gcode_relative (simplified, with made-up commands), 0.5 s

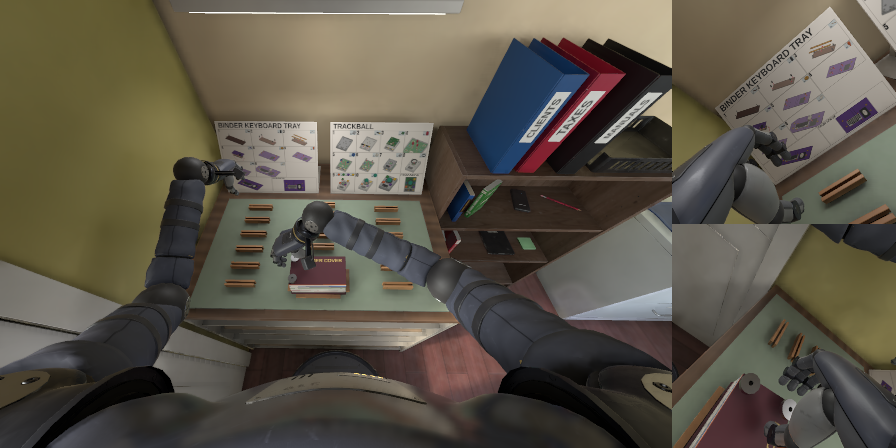R 418 127 108, 0 -10 -100, 2 99 -10, 48, tips 15 15 124, 21 78 125, 4 79 125, -12 79 121, -27 81 109. L 681 339 168, 17 0 -99, -99 1 -17, 48, tips 15 -15 124, 24 -78 126, 6 -78 126, -10 -40 66, -21 -39 59. Base. Head 0 54. Camera 123 2 715, 58 0 -81, 0 -100 0

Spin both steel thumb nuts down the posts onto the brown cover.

T1 G91 G1 X-66.0 Y-16.7 Z-0.1 A0.0 B0.0 C0.0 S47.9
T2 G91 G1 X-0.6 Y0.9 Z0.2 A0.0 B0.0 C0.0 S49.0
